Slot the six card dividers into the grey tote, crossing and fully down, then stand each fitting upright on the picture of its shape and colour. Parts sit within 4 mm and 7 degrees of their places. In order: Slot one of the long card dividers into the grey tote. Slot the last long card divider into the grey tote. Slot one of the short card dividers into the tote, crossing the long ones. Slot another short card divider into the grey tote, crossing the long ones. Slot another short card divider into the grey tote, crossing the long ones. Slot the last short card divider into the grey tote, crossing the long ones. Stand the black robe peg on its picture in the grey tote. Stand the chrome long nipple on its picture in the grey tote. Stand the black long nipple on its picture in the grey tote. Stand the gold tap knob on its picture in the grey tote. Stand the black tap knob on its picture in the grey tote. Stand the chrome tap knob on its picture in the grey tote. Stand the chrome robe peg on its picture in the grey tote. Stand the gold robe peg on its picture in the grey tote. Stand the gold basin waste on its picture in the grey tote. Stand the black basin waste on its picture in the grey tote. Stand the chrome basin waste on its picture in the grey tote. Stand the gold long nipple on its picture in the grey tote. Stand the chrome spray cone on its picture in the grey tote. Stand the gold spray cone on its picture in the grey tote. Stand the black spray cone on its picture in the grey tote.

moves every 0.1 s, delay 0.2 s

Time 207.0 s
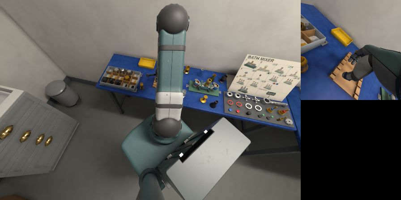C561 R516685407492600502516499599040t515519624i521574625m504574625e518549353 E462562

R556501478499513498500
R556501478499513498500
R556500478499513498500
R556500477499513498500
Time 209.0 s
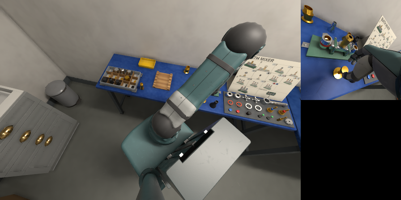C561 R605685370500600500578500563040t515519624i521574625m504574625e563549330 E462562

R504515498
R502515500
R500513500
R500511500
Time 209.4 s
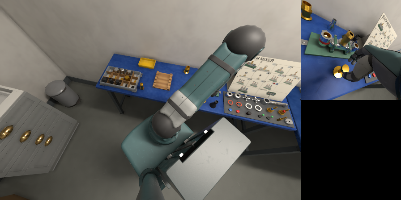C561 R606689369500600500578500562040t515519624i521574625m504574625e565552332 E462562

R500506500
hold
hold
Rt500505500i500496500m500495500
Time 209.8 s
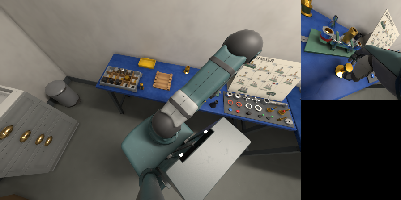C561 R607694369500600500578500562040t515519624i521574625m504574625e568556334 E462562

hold
Rt500505500i500496500m500495500
Rt500504500i500496500m500495500
Rt500504500i500496500m500495500
Rt500504500i500496500m500495500
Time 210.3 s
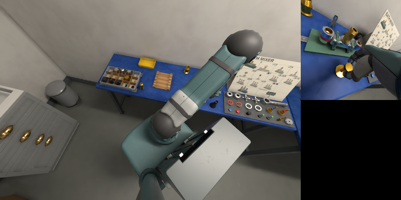C561 R606694369500600500578500562031t515524624i521571625m504569625e568556334 E462562

Rt500499500i500496500m500499500
Rt500501500i500499500
Rt500508498i500497499m501498499
Rt501515496i500494498m501496498
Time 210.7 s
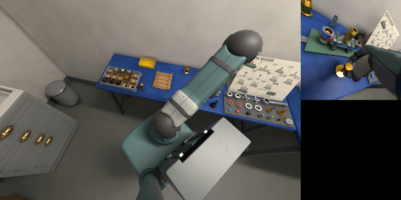C561 R607694369500600500578500562026t515526625i521567625m504565626e568556334 E462562

R500498500t501515496i500493498m500495498
R499486500t501513497
R496473501m500494498
R489463503500498500500t501510498i499494499m500495499
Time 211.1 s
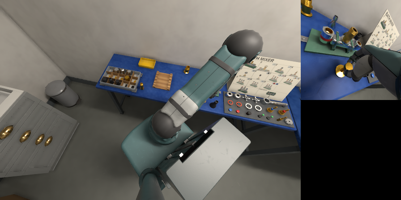C561 R606693369500600500578500562023t515528624i521566625m504565625e567556333 E462562

R481459505500496500500t501511497
R471463509500493500500t501513497i499492498
R462470512500491500500t501514496i500491497m501494497
R454480514500489500500t501515496
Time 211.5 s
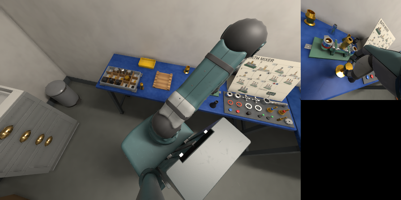C561 R602680370500600500577500564023t516527624i521566625m504565626e558545328 E462562

R450489516500488500500
R447495517500487501500m500494498
R445498518500486501500
R444500518500485501500
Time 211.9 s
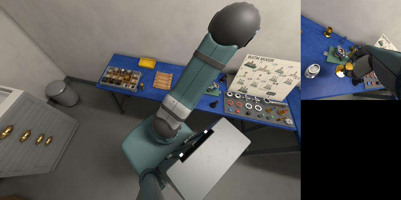C561 R584670375501600500566500575023t516528624i521566625m504565625e545536326 E462562

R443501518500485501500
R443501518501485501500
R443500518501484500500
R443500518500484501500
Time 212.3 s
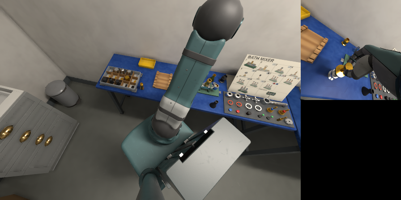C561 R565670381501600499551500586023t516528624i522566625m504565625e536534329 E462562

R442500518500484501500
R442500518500484501500
R442500517500484501500
R442500517501484501500
